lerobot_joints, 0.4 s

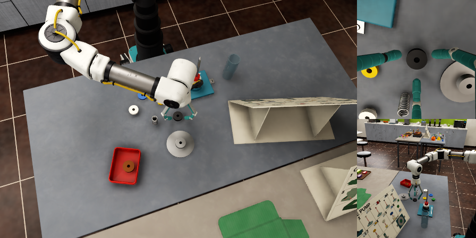R joints 85 33 -91 80 -95 84 -110, 588 -106 855, 0 0 -100, 92 -39 0, 58, tips 0 -35 199, 31 18 199, -30 18 199. Torso joints 344. Base. Camera 934 -310 1791, -32 19 -93, 43 90 4
{"j1.pos": 85.4, "j2.pos": 33.0, "j3.pos": -91.4, "j4.pos": 79.9, "j5.pos": -95.1, "j6.pos": 83.8, "j7.pos": -109.6, "grip.pos": 33, "thumb_x.pos": 0.0, "thumb_y.pos": -34.9, "thumb_z.pos": 199.0, "index_x.pos": 30.8, "index_y.pos": 17.7, "index_z.pos": 199.3, "middle_x.pos": -30.2, "middle_y.pos": 17.8, "middle_z.pos": 199.5, "t1.pos": 343.7, "forward.pos": 0.0, "left.pos": 0.0, "turn_left.pos": 0.0}

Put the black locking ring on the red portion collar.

{"j1.pos": 83.7, "j2.pos": 32.7, "j3.pos": -92.0, "j4.pos": 79.1, "j5.pos": -96.2, "j6.pos": 82.1, "j7.pos": -109.9, "grip.pos": 26, "thumb_x.pos": 0.0, "thumb_y.pos": -27.9, "thumb_z.pos": 199.0, "index_x.pos": 23.8, "index_y.pos": 13.7, "index_z.pos": 199.3, "middle_x.pos": -23.2, "middle_y.pos": 13.8, "middle_z.pos": 199.5, "t1.pos": 343.7, "forward.pos": 0.0, "left.pos": -0.2, "turn_left.pos": 0.0}
